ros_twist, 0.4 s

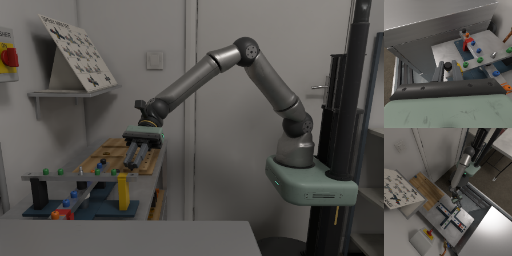R 633 367 142, 22 82 -53, 97 -26 0, 18. Base. Camera 478 1070 403, -1 -97 -23, -100 1 1

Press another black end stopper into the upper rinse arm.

twist: {linear: {x: -0.002, y: -0.004, z: -0.040}, angular: {x: 0.00, y: 0.00, z: 0.00}}
gripper: {position: 0.000}
cmd_vel: {linear: {x: 0.000, y: 0.000}, angular: {z: 0.000}}
